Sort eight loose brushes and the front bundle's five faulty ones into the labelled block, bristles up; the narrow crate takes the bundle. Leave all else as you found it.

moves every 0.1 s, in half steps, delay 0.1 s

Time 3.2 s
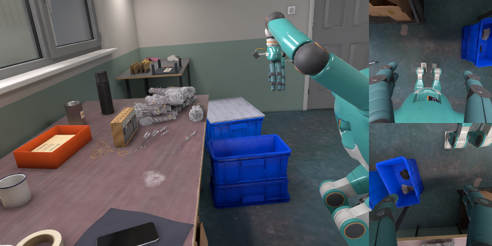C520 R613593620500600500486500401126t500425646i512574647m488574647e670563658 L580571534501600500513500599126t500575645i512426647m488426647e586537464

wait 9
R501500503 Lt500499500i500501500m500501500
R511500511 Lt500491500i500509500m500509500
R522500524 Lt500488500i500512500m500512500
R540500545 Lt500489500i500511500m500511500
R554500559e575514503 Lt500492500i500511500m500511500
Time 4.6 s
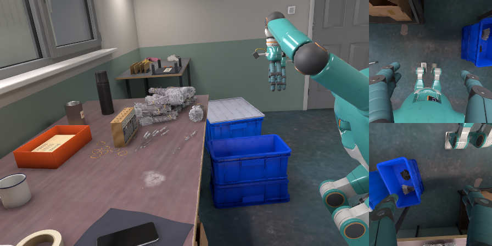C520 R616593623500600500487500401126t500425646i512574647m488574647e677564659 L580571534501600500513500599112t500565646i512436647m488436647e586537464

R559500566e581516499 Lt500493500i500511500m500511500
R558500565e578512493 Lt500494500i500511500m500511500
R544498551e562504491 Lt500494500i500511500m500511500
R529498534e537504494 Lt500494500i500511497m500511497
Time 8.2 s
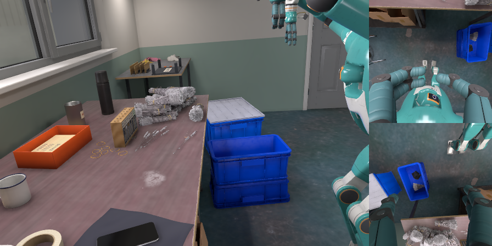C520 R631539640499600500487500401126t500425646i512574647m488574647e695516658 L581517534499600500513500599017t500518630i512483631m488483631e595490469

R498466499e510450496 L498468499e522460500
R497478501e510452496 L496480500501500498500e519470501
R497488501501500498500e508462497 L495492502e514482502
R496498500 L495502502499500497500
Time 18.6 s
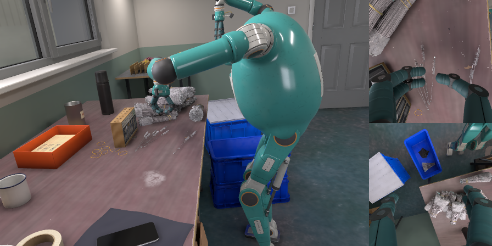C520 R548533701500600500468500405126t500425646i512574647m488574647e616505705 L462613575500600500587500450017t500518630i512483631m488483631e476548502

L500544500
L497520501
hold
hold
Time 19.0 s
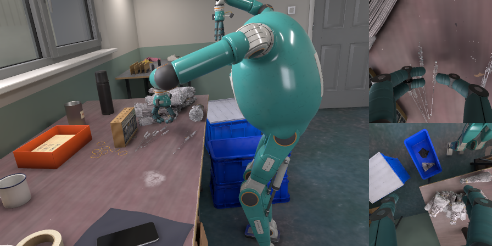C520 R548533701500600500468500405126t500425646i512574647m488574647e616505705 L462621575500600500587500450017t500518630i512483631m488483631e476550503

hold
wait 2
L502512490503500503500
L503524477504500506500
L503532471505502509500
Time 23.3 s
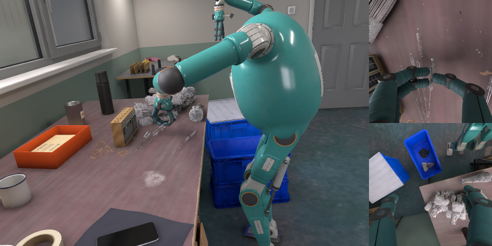C520 R548533701500600500468500405126t500425646i512574647m488574647e616505705 L460617567485597518590521462003t500512629i512491630m488491630e483548482

L472430478544464520500
L474428479546464519500
L474428479546466519500
L474430479545466521500
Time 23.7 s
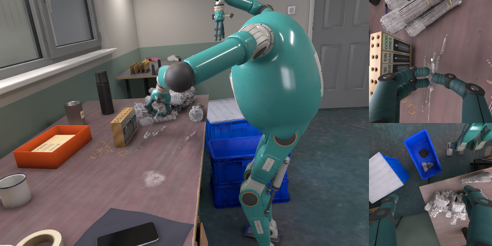C520 R548533701500600500468500405126t500425646i512574647m488574647e616505705 L454602563463584541591542498003t500512629i512491630m488491630e493543466

L473428480545464521500
L473432480544464518500
L473434480546464519500
L473436480546462519500e540540477
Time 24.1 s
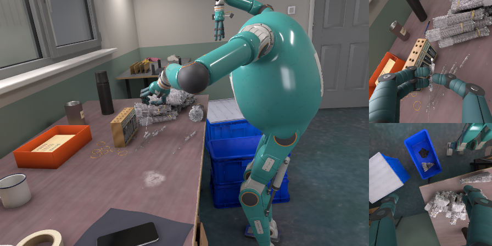C520 R548533701500600500468500405126t500425646i512574647m488574647e616505705 L447586559439560551579549536003t500512629i512491630m488491630e502545456

L473438482545462521500e534556490
L470442483545464521500
L469446481545464521500
L467448480545462521500
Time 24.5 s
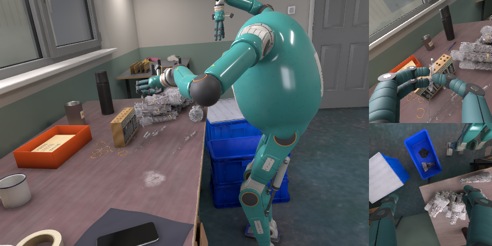C520 R548533701500600500468500405126t500425646i512574647m488574647e616505705 L441572555418532548558542570003t500512629i512491630m488491630e510560456

L467452480545462521500
L466458482545462521500t500494497i500504499m500505498e524600562
L466464484544464520500e518592572
L465474490538468518500e514578577
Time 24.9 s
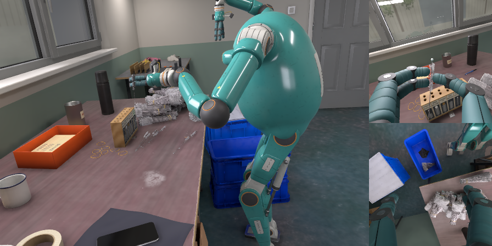C520 R548533701500600500468500405126t500425646i512574647m488574647e616505705 L433561551404505529529520593003t500512629i512491630m488491631e515581469

L464484494531474515500e516572582
L467488497523480512500e514556575
L472502499517486507500e512540559
L484500502e506520533
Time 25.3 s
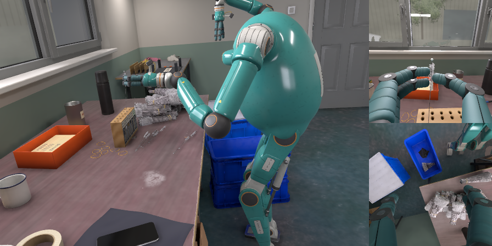C520 R548533701500600500468500405126t500425646i512574647m488574647e616505705 L426558549401491511511501599003t500512629i512491631m488491631e517593484

hold
hold
hold
hold
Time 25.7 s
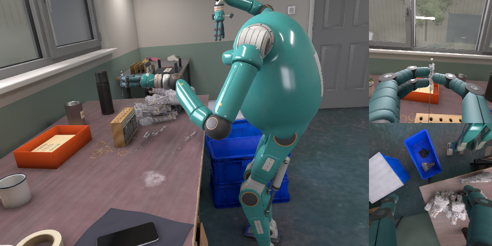C520 R548533701500600500468500405126t500425646i512574647m488574647e616505705 L424558549401490509509500600003t500512629i512491631m488491631e518594486

L487502505
L473502513
L466500514
L469502513499502502500
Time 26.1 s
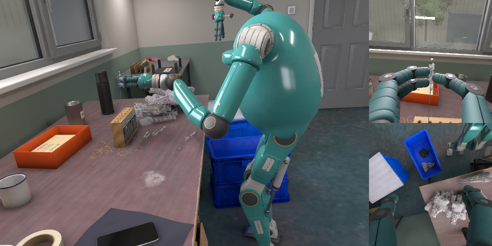C520 R548533701500600500468500405126t500425646i512574647m488574647e616505705 L420558551401490509509500600003t500512629i512491631m488491631e515593488

L479506509e499508519
L491508505e509514519
L497510501e511510511
L498510499
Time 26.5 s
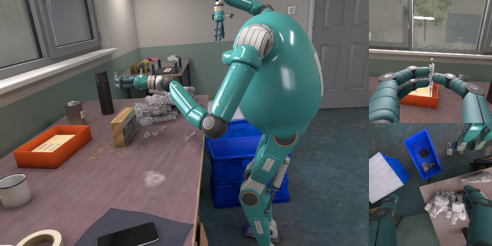C520 R548533701500600500468500405126t500425646i512574647m488574647e616505705 L417560552401489510510500599003t500512629i512491631m488491631e515595492

L498514499
L499514502
L500508500
hold
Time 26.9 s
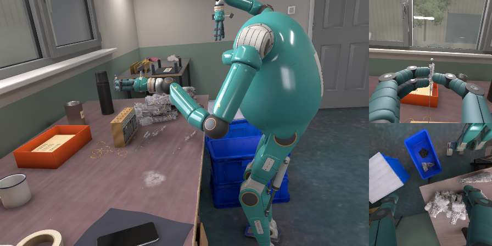C520 R548533701500600500468500405126t500425646i512574647m488574647e616505705 L417562552401489510510500599003t500512629i512491631m488491631e517596492

hold
L500500500
L500502500
L497516501499500497500
L496530500e516514513
L493540501500500496500e528522522
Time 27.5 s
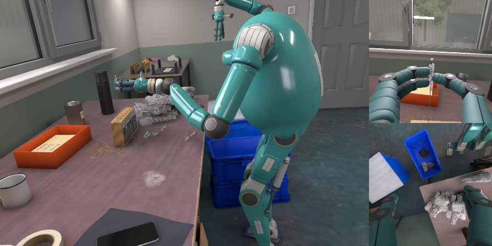C520 R548533701500600500468500405126t500425646i512574647m488574647e616505705 L416564552401490510510501599003t500512629i512491631m488491631e518597493

L493546501500500496500e528520522
L493546501499500497500e528518522
L493548501500500496500e530520527
L493548501500500496500e526516526
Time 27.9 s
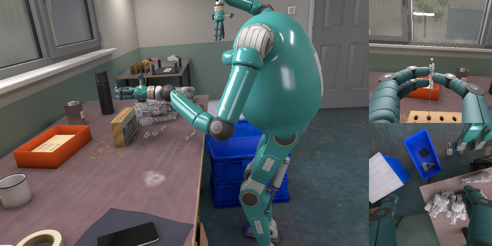C520 R548533701500600500468500405126t500425646i512574647m488574647e616505705 L415574552401493510510501599003t500512629i512491631m488491631e524602499

L494548500500500496500e526516526
L496546500e529516529
L497542501499500497500e522512524
L499532502499500497500e514506512
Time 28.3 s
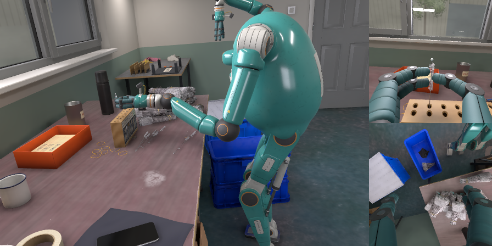C520 R548533701500600500468500405126t500425646i512574647m488574647e616505705 L414584553401495510510500599003t500512629i512491631m488491631e530605504

L500522500t500495497i500503499m500504498
L500510500t500498499i500501499m500501499
L503504499t500501500i500499500m500499500
Lt500502500i500498500m500498500
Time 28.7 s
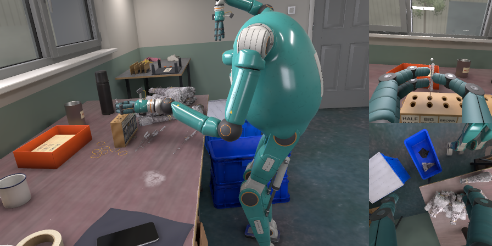C520 R548533701500600500468500405126t500425646i512574647m488574647e616505705 L413588553401496510510501599004t500512629i512491631m488491631e531605505

Lt500504500i500496500m500496500
Lt500506500i500493500m500493500
Lt500504500
hold
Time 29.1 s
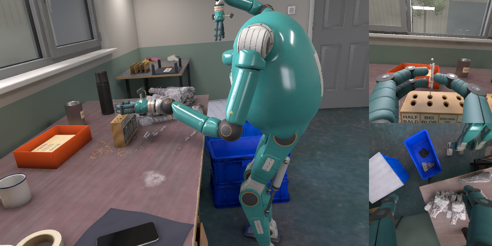C520 R548533701500600500468500405126t500425646i512574647m488574647e616505705 L414588553401496510510501599013t500517630i512486631m488486631e531605505

hold
L518496499
L536494496
L546496498
